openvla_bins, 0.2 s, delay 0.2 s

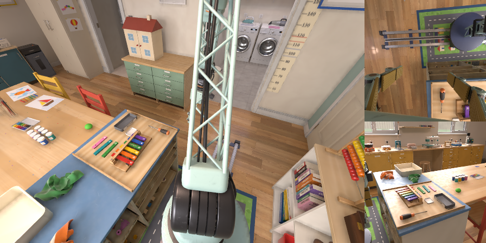R 103 -38 1041, -6 70 71, -60 54 -58, 150. Camera 1648, 0 -72 -69

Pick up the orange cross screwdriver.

119 131 130 128 138 156 123
